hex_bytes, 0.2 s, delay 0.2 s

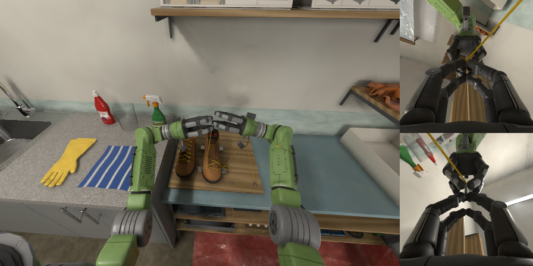R 66 339 458, -97 -22 13, -3 -41 -91, 1, tips 18 -9 146, 18 9 146, -18 4 147, -18 -7 146. L 39 356 451, 97 -22 7, 3 40 91, 1, tips 18 8 146, 18 -9 146, -18 -6 147, -18 5 147. Base. Camera 728, 0 67 74, 100 -1 0

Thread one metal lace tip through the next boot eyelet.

800800800800800800F358007EB8048008128048008138048007ED803800800800800800800FFF800800800800800800800800800800800800800800800
